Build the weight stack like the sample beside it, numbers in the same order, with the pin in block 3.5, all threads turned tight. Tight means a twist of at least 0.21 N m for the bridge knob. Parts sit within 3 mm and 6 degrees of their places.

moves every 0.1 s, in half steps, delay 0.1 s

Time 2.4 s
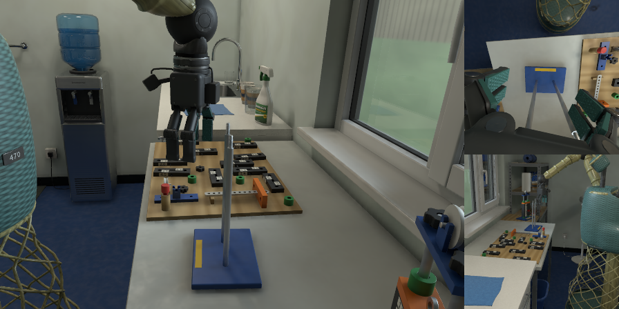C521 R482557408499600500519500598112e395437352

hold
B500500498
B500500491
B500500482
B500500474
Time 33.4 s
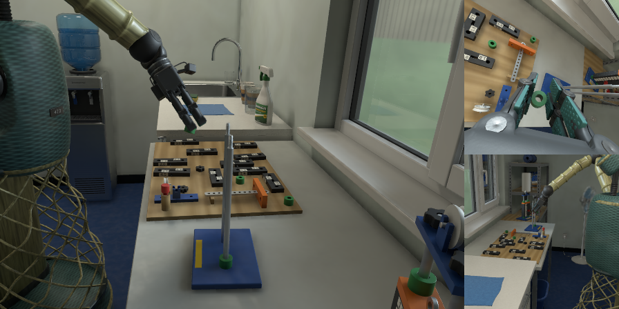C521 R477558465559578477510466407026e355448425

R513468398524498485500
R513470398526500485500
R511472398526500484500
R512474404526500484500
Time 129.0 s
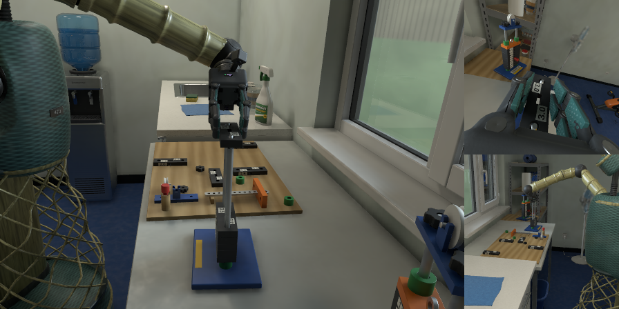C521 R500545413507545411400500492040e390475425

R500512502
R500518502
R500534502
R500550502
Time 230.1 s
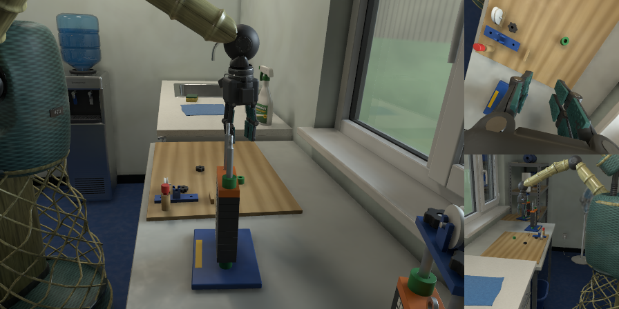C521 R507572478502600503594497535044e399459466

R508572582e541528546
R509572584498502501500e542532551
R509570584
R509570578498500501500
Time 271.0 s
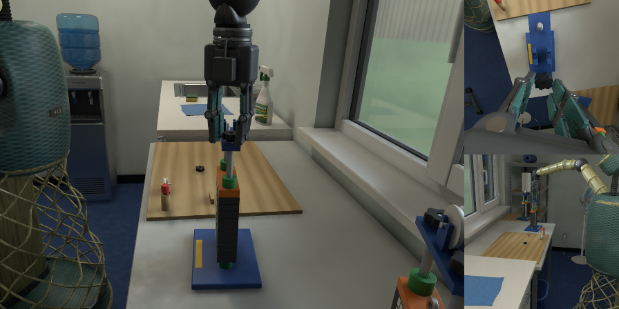C521 R501545400500600500600500493034e387465434

R515500507498388500500e498528465
R512500509498388500500e499526469
R510498510500402500488
R501500504500480500500
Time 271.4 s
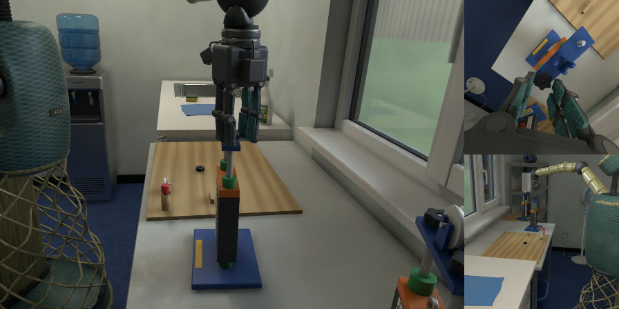C521 R504545401500600500572500569034e387470427

R493500496500566500500
R489500495500606500500e500478527
R486500497500614500500e500476529
R484500498500614500500
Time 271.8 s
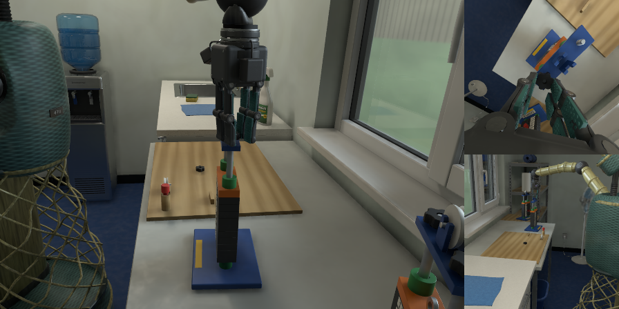C521 R502545400500600500595500532027e387466431

R485500503500614500500
R486500507500614500500
R488498509500614500510e507474549
R495498505500556500506
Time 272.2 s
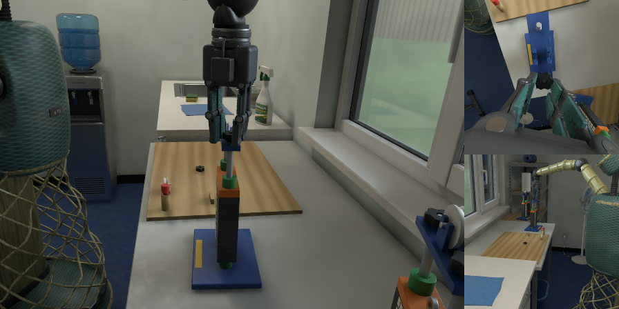C521 R498545400500600500586500449027e388460441

R506500499500464500500
R512500493500404500500
R514502493500388502500
R515500499498386501500e496530454
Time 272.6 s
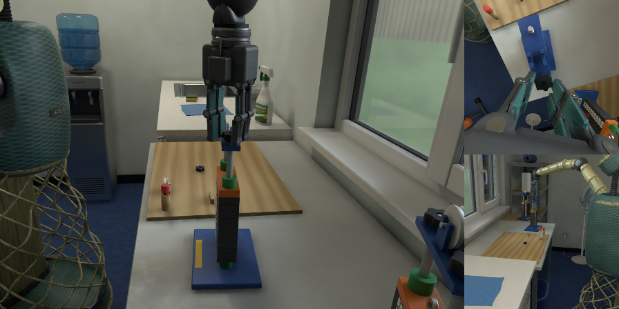C521 R500545400500600500597500477034e388464436

R517498506498388500500
R515498507500388500500
R512500509500386500500
R508500508500416500489
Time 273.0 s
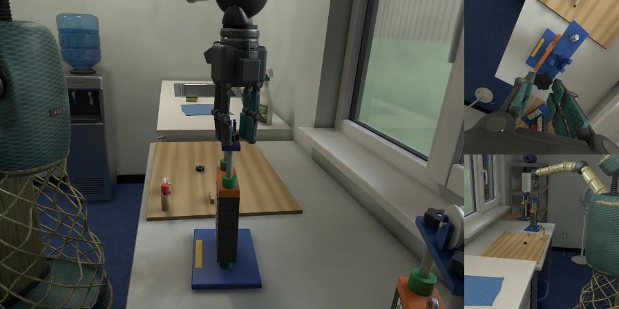C521 R503545401500600500582500558034e387469428

R500500502500500500500e499502496
R491498496500576500500e499486514
R487498495500608498500e498476526
R484498496500614498500e498470534
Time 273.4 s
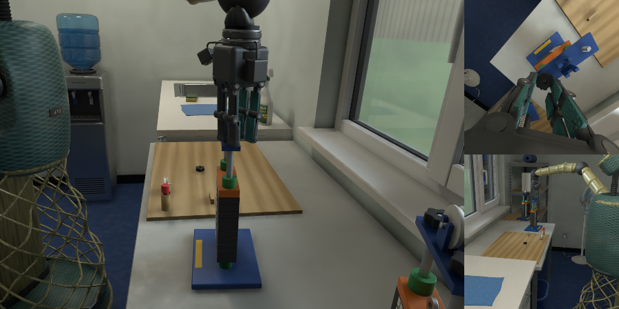C521 R503545400500600500588500547028e387467430

R484498500502614500500e501470539
R485498505502616500500e505470542
R486498507500614500500e506472546
R488496509500610500500e509474551
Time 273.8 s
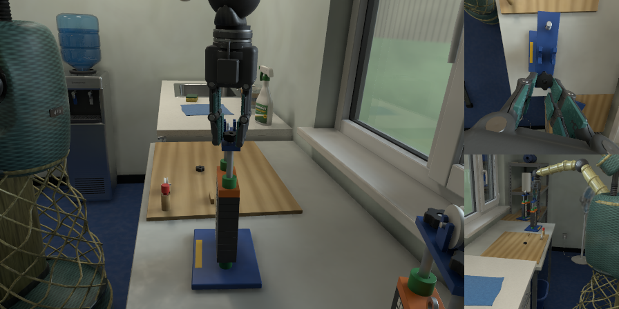C521 R499545400501600500593500464028e387461439

R492496508500576500500e508482537
hold
R501496502500506500500
hold
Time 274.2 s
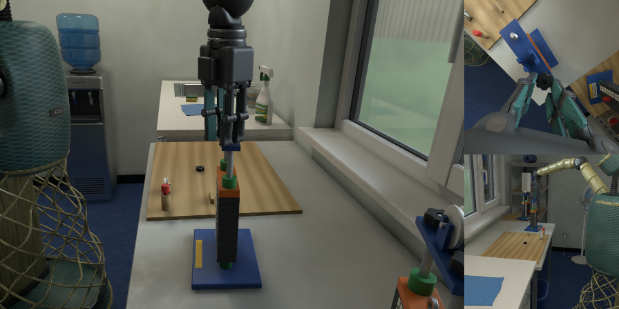C521 R497545401500600500569500428028e388459444

hold
R507496497500452500510
R513498495500404500506
R516498493500386500500e492530447
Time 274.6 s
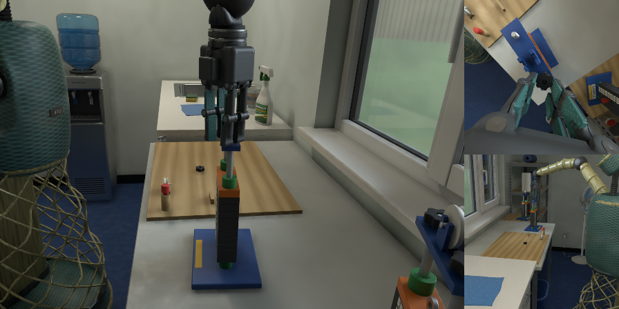C521 R498545401500600500584500445034e388461440

R515500497500388500500e493532449
R516500502500388500500e496530456
R515498506500386500500
R515500507500386500500
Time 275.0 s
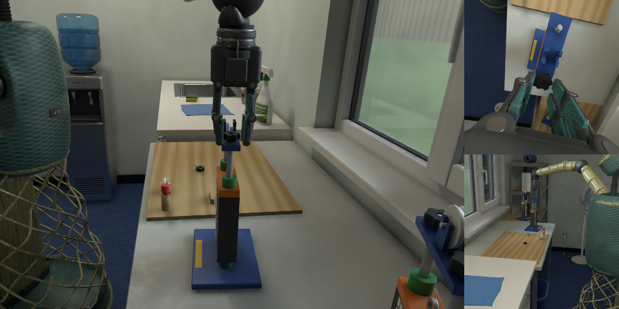C521 R502545400500600500596500527034e387467430

R512500511500388500489
R504500507500446500500
R496500499500536500500e499494506
R491498494500596500500
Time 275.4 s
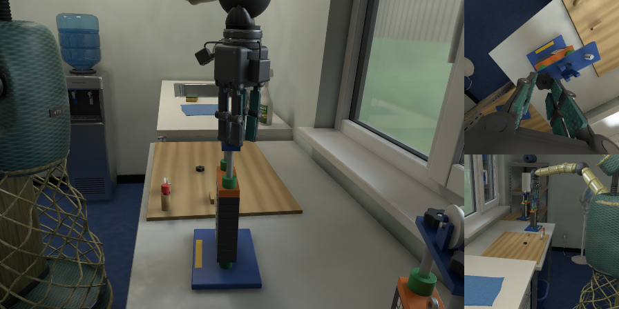C521 R503545401500600500570500572028e387469428

R487498495500612498500
R486498497500614498500e499470533
R485498501500614500500e500472535
R485498503500614500500e504472544
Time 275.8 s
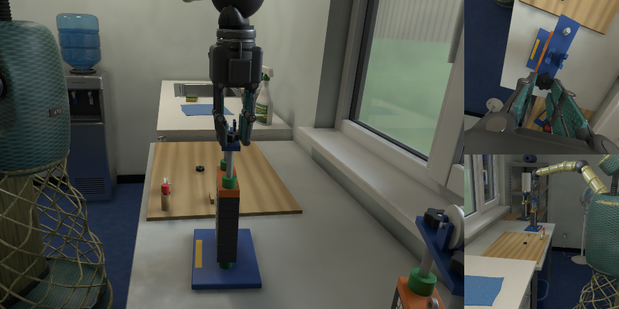C521 R500545400501600500600499497028e387464434

R486498507500614500500e507472549
R490498506500584502510
R502498500500502502506
R511498496500424500500
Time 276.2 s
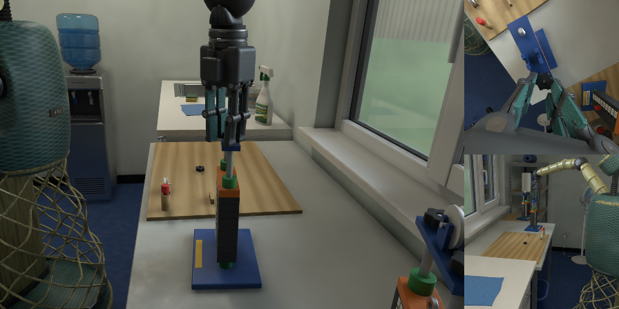C521 R498545401500600500577500437028e388460441

R515498495500390500500e493528451
R517498496500384500500e495532452
R516500502500386500500e497530458
R515500507500386500500e498528465
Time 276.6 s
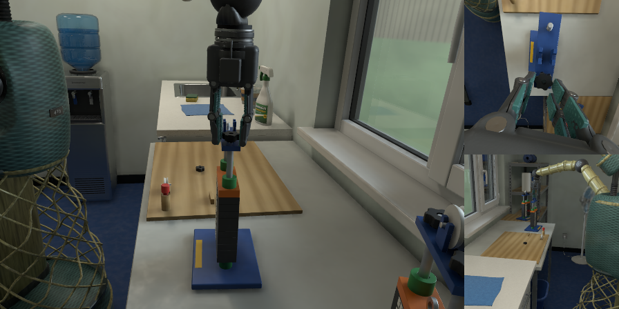C521 R501545400500600500599500510034e387466431

R514500509498386500500e499528467
R512498511498394500489
R503500505500462500500
R496500499502552499500
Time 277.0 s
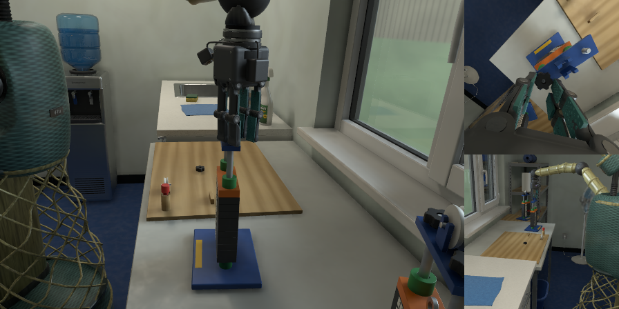C521 R504545401500600500565500576027e387470427

R489500495500602498500
R487500495500616500500e499474531
R484500498502616500500e499474531
R485500501502614500500e501472539
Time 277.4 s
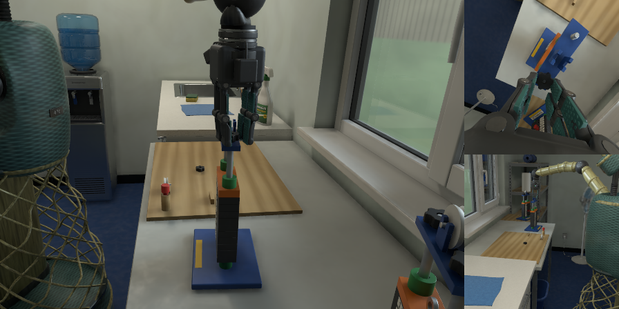C521 R501545400500600500599500515027e387465432

R485498505500614500500e506470546
R488498509500614502500e507472551
R492498506500572502510e507484532
R504498501500484500506e499504494
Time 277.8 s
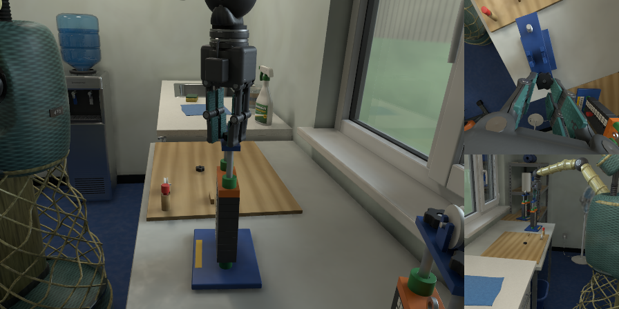C521 R498545401500600500579500438028e388460441

R512500494500414500500
R514502491500388500500
R515502497498386501500e496532454
R516498504498386500500
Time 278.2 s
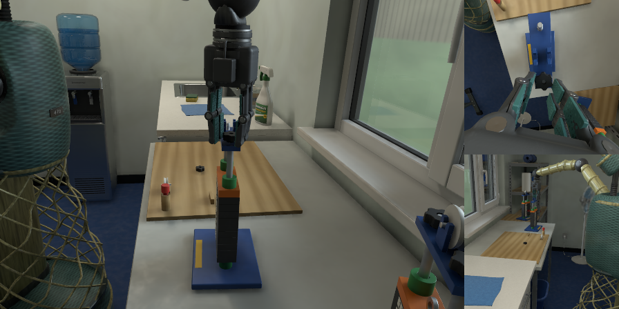C521 R501545400500600500600500493033e387465433

R514498509500388500500
R514498511500388500500
R512500511500402500489
R501500502500480500500e500506492
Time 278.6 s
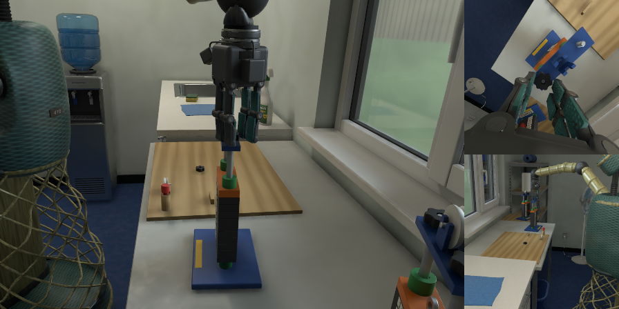C521 R504545401500600500572500569033e387470427

R491498494500566500500
R487498495500608500500
R484498496500614500500e499472531
R485498501500614500500e497472532
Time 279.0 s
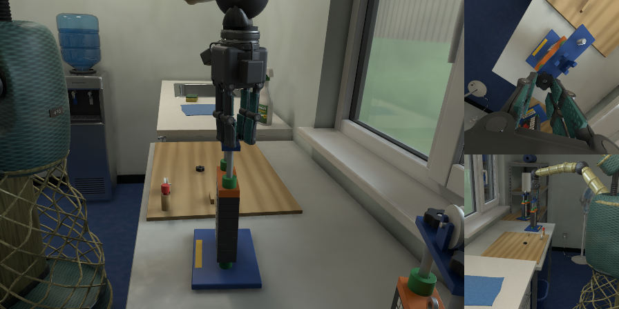C521 R502545400500600500595500531027e387466431

R485498503500614500500
R486498507500614500500
R488496509500614500500
R492496508500584500500e506480538
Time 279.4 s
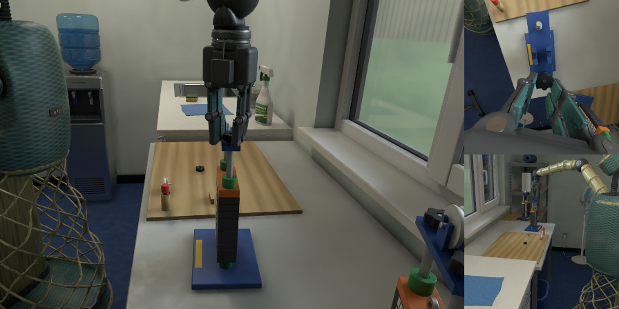C521 R498545400500600500586500449027e388460441

R497496505500538500500e501492515
hold
hold
R502496500500492500510
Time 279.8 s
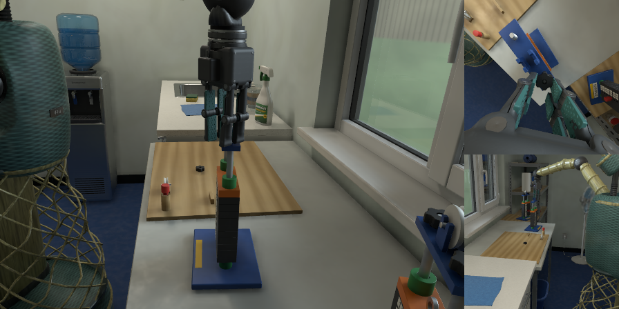C521 R497545401500600500569500427027e388459443

R507496497500452500507
R512500494500410500500
R514502493500390500500e493528449
R515502495500386500500e493530449
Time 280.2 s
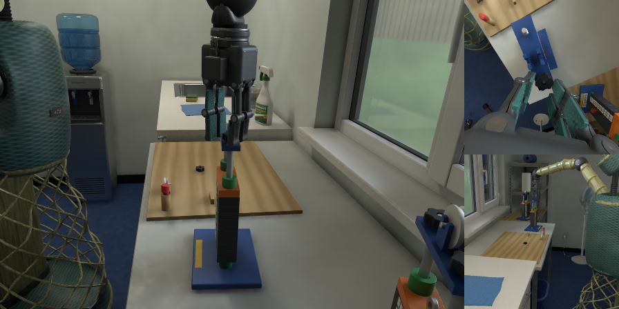C521 R499545400500600500593500464034e387463436

R516498502500388500500e495530458
R515498507500388500500e500530465
R514500509500386500500e501528469
R514500511500388500488e500526471
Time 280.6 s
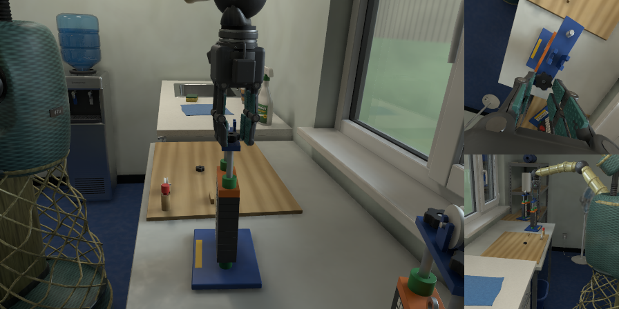C521 R503545401500600500589500546034e387469428

R507500506500446500500
R497500497500536500500
R489498495500594498500
R487498495500614498500e496472528
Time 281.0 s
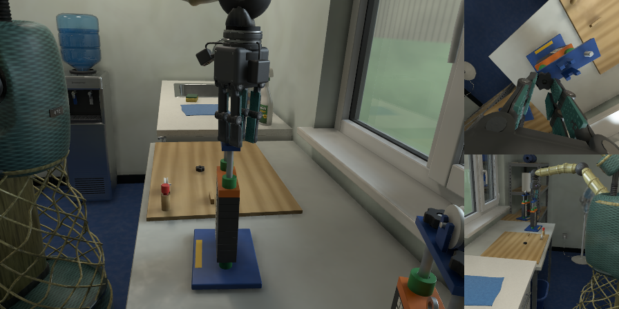C521 R503545401500600500582500558027e387469428

R484498498500616500500e499472533
R485498501500616500500e501470539
R485498505500614500500e504468546
R486498509500614500500e507470549
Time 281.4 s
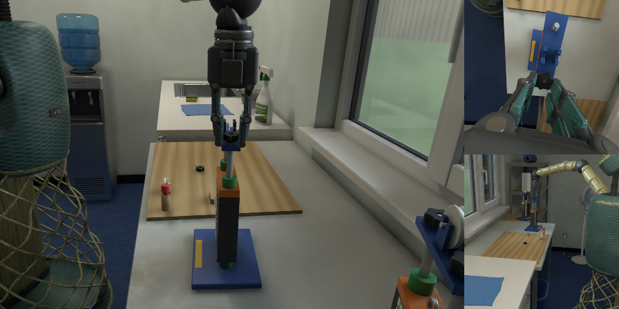C521 R500545400501600500597499476027e387462436

R490498508500584500510
R501498502500502502507
R510498494500424502500
R514502491500392500500
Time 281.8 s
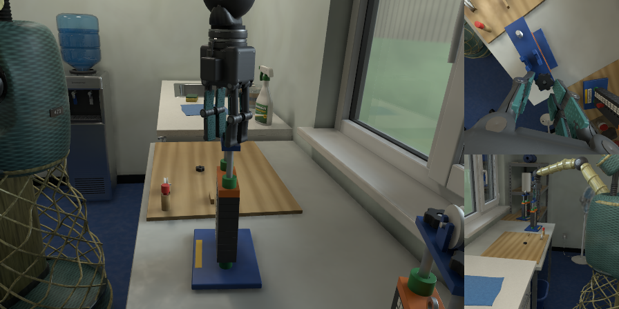C521 R499545401500600500586500449035e387461438

R515502495500386500500e495532452
R516498504500386500500e498532456
R515498507500386500500e500530463
R514500511498386500500e501526469
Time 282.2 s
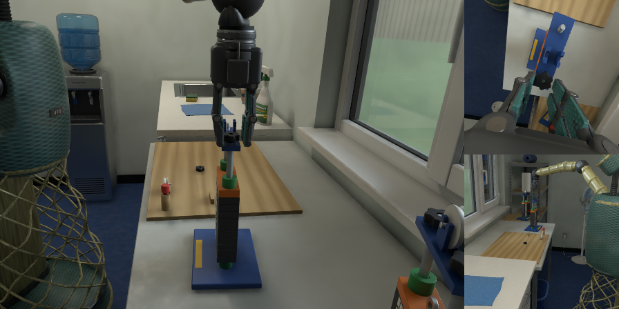C521 R502545400500600500595500531034e387468429

R512500511498392500488e500524473
R505500505500464500500e500510490
R495498497500554500500
R489498493500602500500
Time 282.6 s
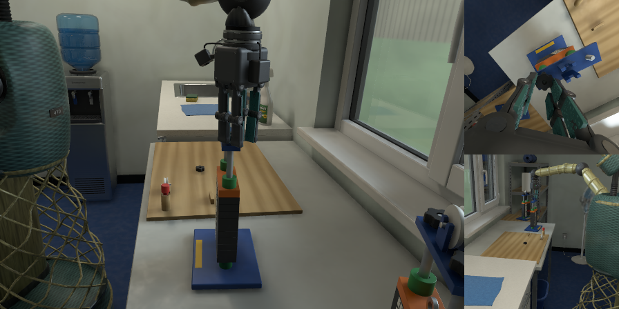C521 R503545401500600500572500569028e387470427

R487498495500614498500
R484498498500616500500e499472533
R485498501500614500500
R485498505500614500500
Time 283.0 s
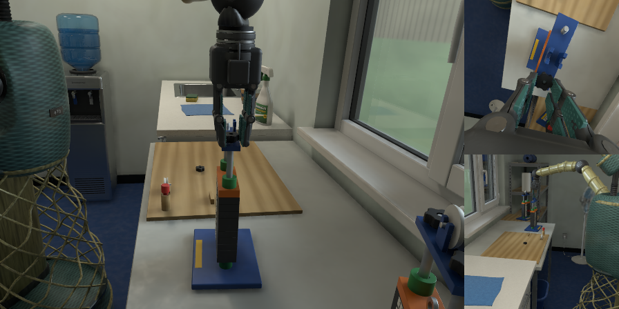C521 R500546400500600500600500493028e387464434

R486498509500614500500
R492496506500570500510
R504498501500482502506e499508487
R512500494500414502500
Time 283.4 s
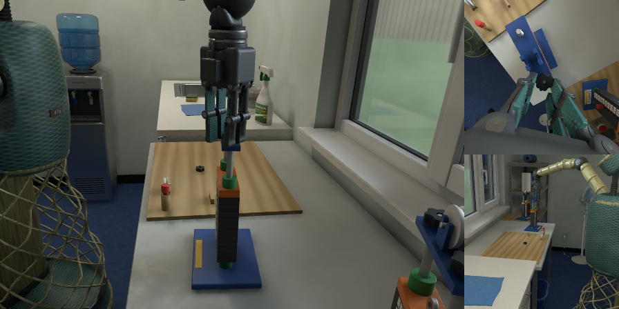C521 R498545401501600500579499438037e387460440

R514502491500390500500
R515500497500386500500
R515496506500386500500e497530460
R514498509500388500500e498532463
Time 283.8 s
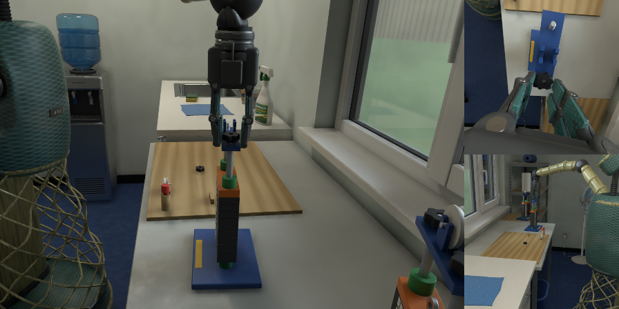C521 R501545400500600500599500514034e387467430

R514502509498388500500e499528467
R510502509498402500489
R501500504500480500500
R493496496500566500500
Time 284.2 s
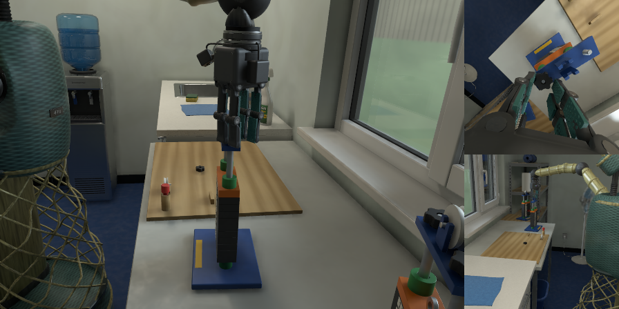C521 R504546401500600500565500576028e387471426

R489496495500606500500
R486496497500614498500e498474528
R484496500500616500500e497472530
R483496502502616500500
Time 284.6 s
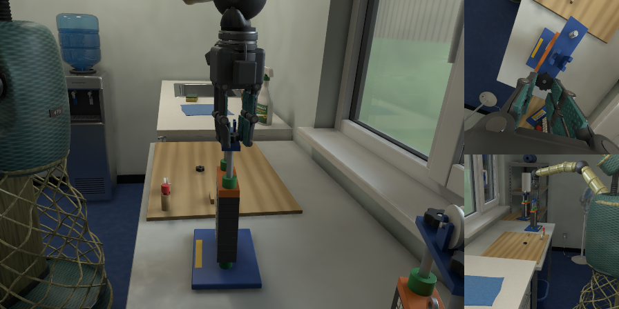C521 R501546400500600500599500510028e386465432

R486496507502614500500
R488496509500612500500
R492496508500584500500
R497496505500538500500
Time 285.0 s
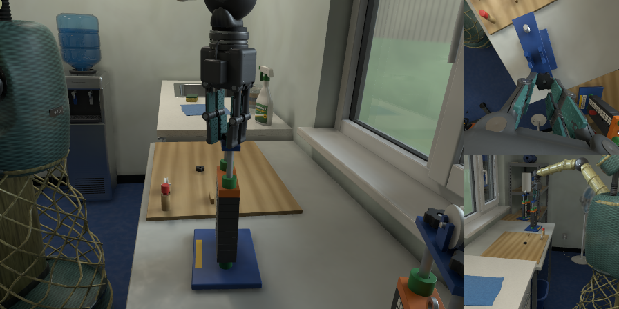C521 R498546401500600500575500434028e388459442

hold
R500496502500500500500
R501496502500500500510
R504496499500470500506e495510478
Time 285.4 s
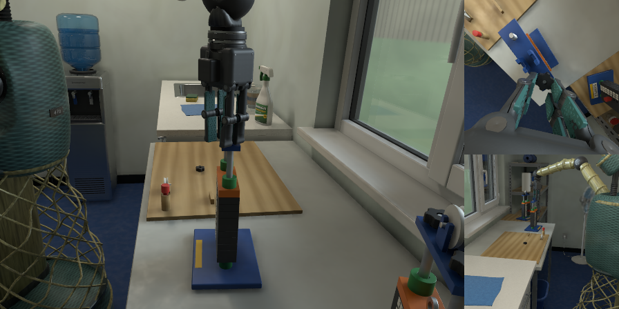C521 R498546401500600500569500427028e388459443

R509498496500424500500
R512502493500396500500
R516502493500388500500e495530452
R516500502500386500500e496532454
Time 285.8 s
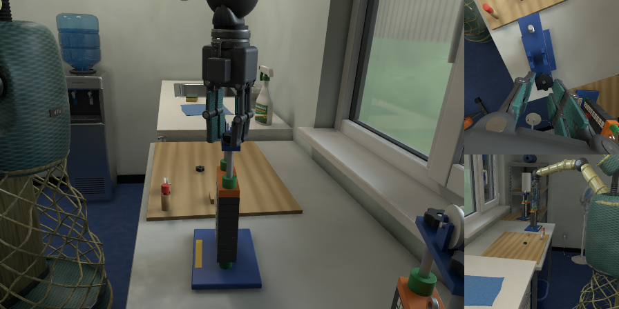C521 R500546400500600500597500476034e387464434

R515498506500386500500e499530461
R515500507500386500500e501530467
R514498509498388500500e500526471
R510500509498414500489e501520480
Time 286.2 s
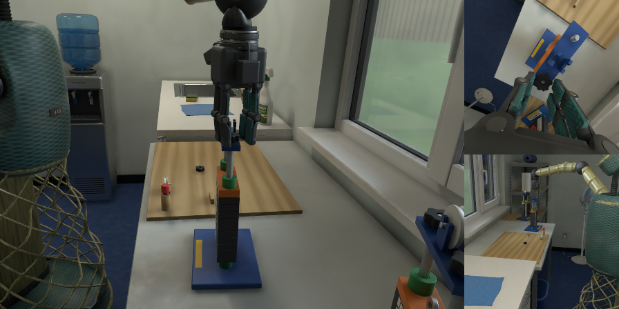C521 R503545401500600500582500558034e387470427

R500500502500500500500e500500498
R489498495502578500500e498482516
R486498497500610500500e498472528
R484498498500616500500e498470534
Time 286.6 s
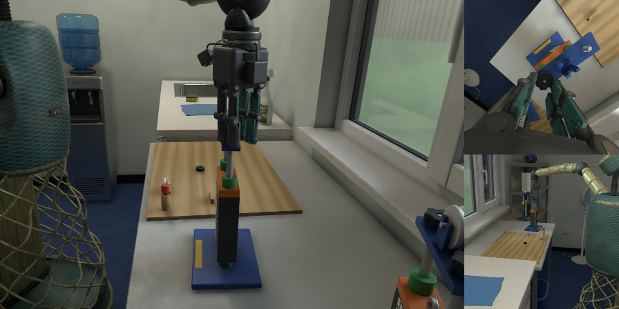C521 R503546400500600500588500547027e386468428

R483498502500616500500e499470539
R485498505500614500500
R486498509500616500500
R487496511500610500510
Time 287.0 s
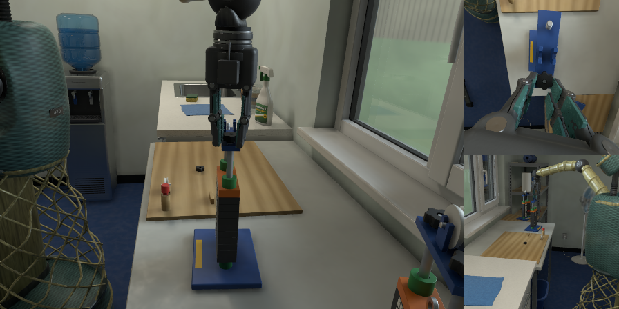C521 R499546400500600500594500465027e387462437

R496496507500540500506
R506498499500450500500e494514472
R512502491500400500500
R515502489500388500500
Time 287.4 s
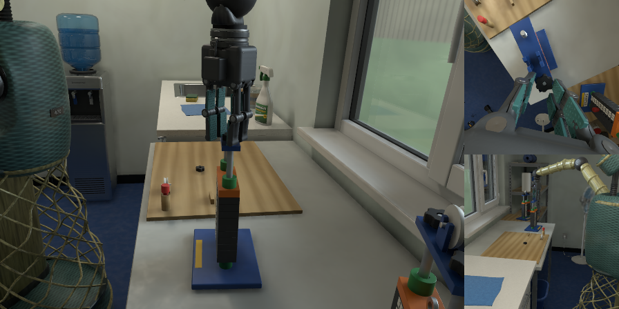C521 R499545401500600500592500460034e387463435

R516500502500386500500
R516496510500386500500e501530461
R514498511498388500500e500530463
R513500507498386500500e501526469
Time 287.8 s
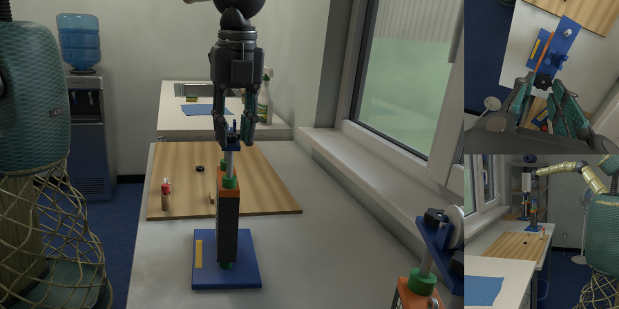C521 R503545401500600500590500543034e386469427

R507502506500428500489e502516484
R498500501500520500500e501496504
R488498497500588500500
R486496497500612500500
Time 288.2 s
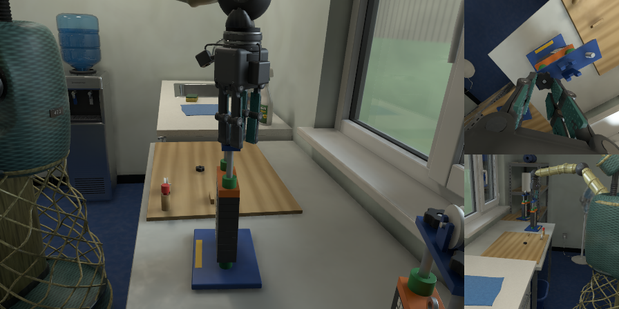C521 R503546401500600500579500561028e386469427

R484496498502614500500e499472533
R483496502502616500500e498470534
R484496507500616500500e501468541
R486496509500614500500e506470546
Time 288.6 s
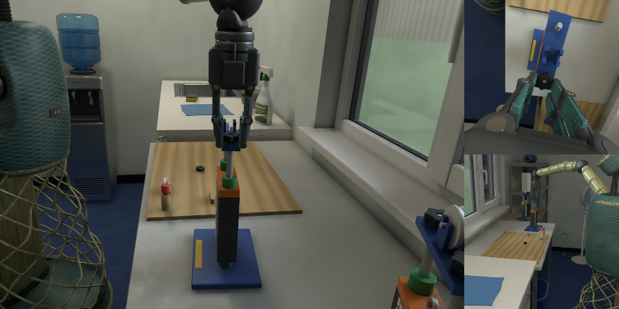C521 R500546400501600500598500480028e386463435

R490496510500598500510e506476545
R499496506500520500506
R509496498500436500500
R512500491500394502500
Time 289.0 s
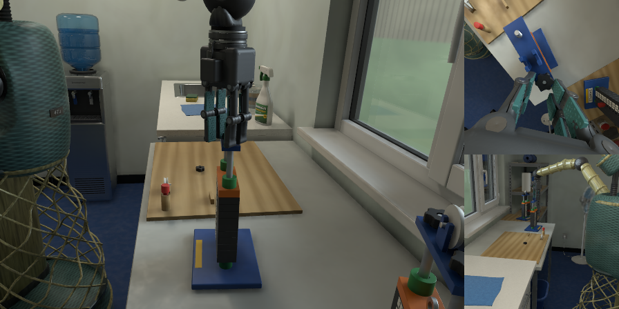C521 R499545401501600500584499446034e387461437

R516502493500386502500e499534452
R518500504500386500500
R515498507500388500500
R512500509500388500500
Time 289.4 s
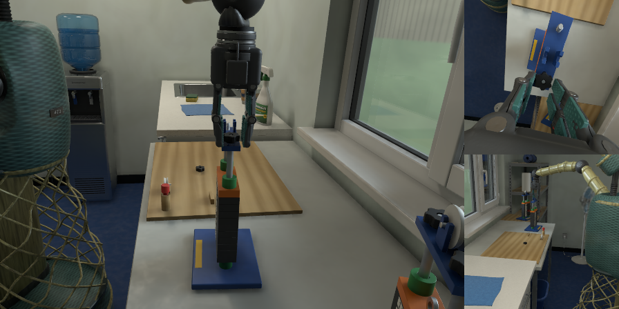C521 R502546401500600500596500527034e387468429

R512500511500388500489e499528469
R507500506500444500500
R497500497500536500500
R491500494500596498500
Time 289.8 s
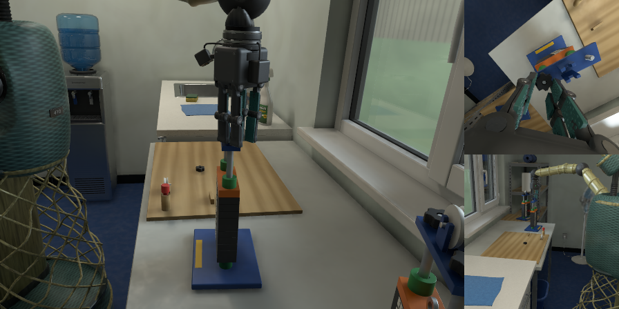C521 R503545401499600500569500572028e387470426

R487500495500614498500e498472528
R484500496500616500500e499472533
R484500500500616500500e500468537
R485498503500614500500e502468544
